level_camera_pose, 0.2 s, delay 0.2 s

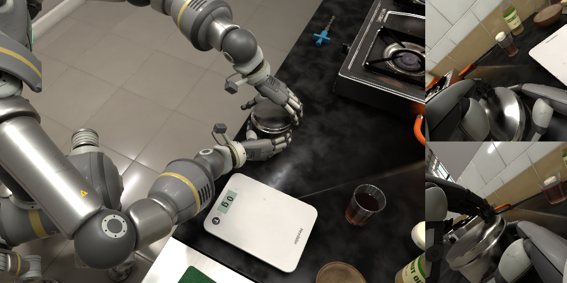R 137 725 570, 34 24 91, 94 -4 -34, 81, tips 12 -9 103, 18 93 101, 4 92 105, -10 91 102, -23 86 87. L 134 679 569, -4 100 1, -95 -4 31, 81, tips 13 26 93, 18 -105 94, 3 -106 95, -11 -106 92, -25 -102 73. Camera 1623, -1 81 59, 100 1 0
R534681393534524591594496466081t500500500i500500500m500500500r500500500l500500500 L534670392496600501405496531081t500500500i500500500m500500500r500500500l500500500

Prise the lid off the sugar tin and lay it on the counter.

R534681393534524591594496466074t499548496i501478504m500478501r501489502l500501499 L533673392m500501500
